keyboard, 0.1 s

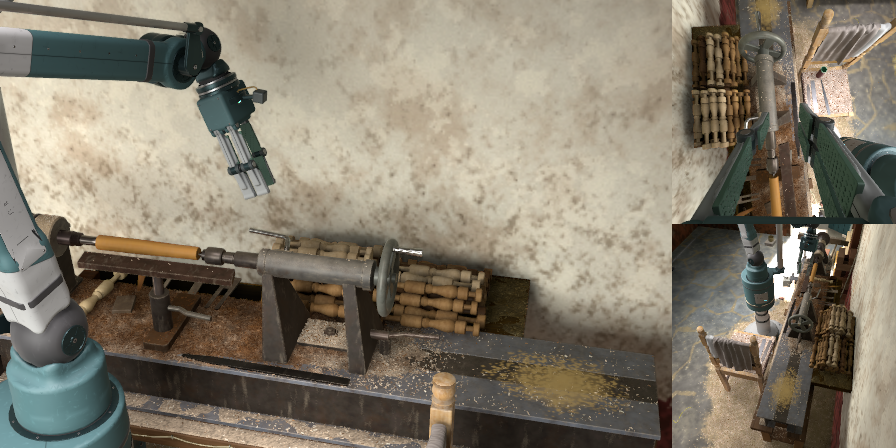R -174 833 1741, 36 92 -17, -36 -3 -93, 50. Camera 1274, -1 48 88, 100 1 0

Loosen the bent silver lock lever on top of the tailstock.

> a7 f11 w19 e1
